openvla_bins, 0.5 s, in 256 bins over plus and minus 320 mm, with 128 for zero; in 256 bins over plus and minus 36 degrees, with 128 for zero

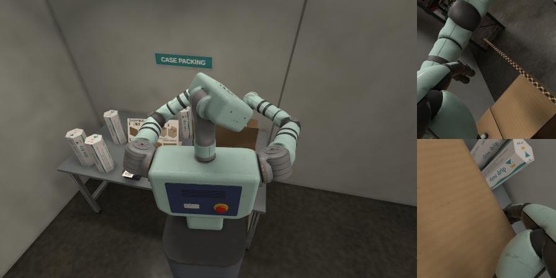R 222 -93 1244, 3 93 38, -7 -38 92, 81, tips 12 -27 93, 18 100 97, 4 102 97. L 96 -109 1020, 16 73 67, -96 -4 28, 81, tips 12 31 89, 18 -110 90, 4 -111 91. Base. Camera 1157, 0 -77 -64

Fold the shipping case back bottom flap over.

128 128 128 128 128 128 255 128 126 127 128 132 126 128 129 127 122 150 100 166 120 137 255 128 128 128 128 128 128 128 128 128 128 128 128
